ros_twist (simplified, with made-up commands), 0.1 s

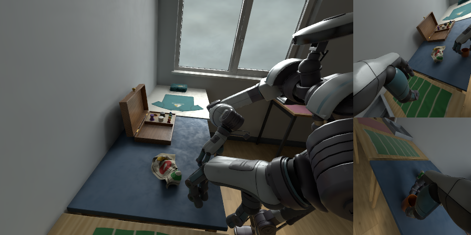R 470 85 839, -1 1 -100, 83 56 0, 42, tips 21 25 153, 30 87 155, 6 88 155. L 535 491 1081, 7 -5 -100, -82 57 -8, 50, tips 21 -23 153, 30 -93 154, 6 -93 154. Base. Camera 626 728 1401, 4 -90 -44, -99 -8 7

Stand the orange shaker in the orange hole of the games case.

right_twist: {linear: {x: 0.000, y: 0.000, z: 0.021}, angular: {x: 0.00, y: 0.00, z: 0.00}}
right_gripper: {position: 0.025}
right_thumb: {thumb_x: 0.001, thumb_y: 0.033, thumb_z: -0.011}
right_index: {index_x: 0.000, index_y: -0.018, index_z: -0.011}
right_middle: {middle_x: 0.000, middle_y: -0.015, middle_z: -0.012}
left_twist: {linear: {x: 0.000, y: 0.000, z: 0.000}, angular: {x: 0.00, y: 0.00, z: 0.00}}
left_gripper: {position: 0.049}
left_thumb: {thumb_x: 0.000, thumb_y: 0.000, thumb_z: 0.000}
left_index: {index_x: 0.000, index_y: 0.000, index_z: 0.000}
left_middle: {middle_x: 0.000, middle_y: 0.000, middle_z: 0.000}
cmd_vel: {linear: {x: 0.000, y: 0.000}, angular: {z: 0.00}}
